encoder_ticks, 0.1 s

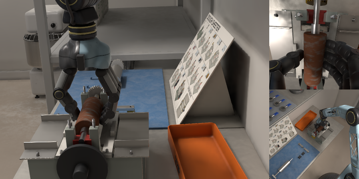R joints 30 39 8 101 -7 41 -23, 680 -273 147, 1 0 -100, 100 9 1, 44, tips 0 -35 175, 30 33 178, 0 33 178, -30 32 178. Torso joints 541. Camera 892 -1083 503, -12 93 -35, 99 12 -4
2386,2487,2136,3198,1970,2510,1781,44,0,-35,175,30,33,178,0,33,178,-30,32,178,541

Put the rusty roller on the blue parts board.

2386,2485,2136,3198,1970,2512,1781,28,0,-6,165,30,17,174,0,17,174,-30,16,174,541
